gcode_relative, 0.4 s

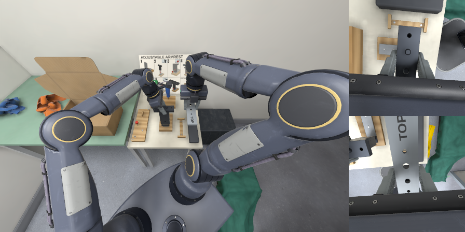R 294 -342 250, 0 0 -100, -60 -80 0, 43. L 409 -258 182, -21 -27 -94, -81 59 0, 36. Base. Camera 32 -46 697, 48 -36 -80, -60 -80 0

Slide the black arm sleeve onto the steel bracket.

T1 G91 G1 X0.0 Y0.0 Z0.0 A0.0 B0.0 C0.0 S32.6
T2 G91 G1 X0.3 Y-0.2 Z-20.5 A0.0 B0.0 C0.0 S24.5
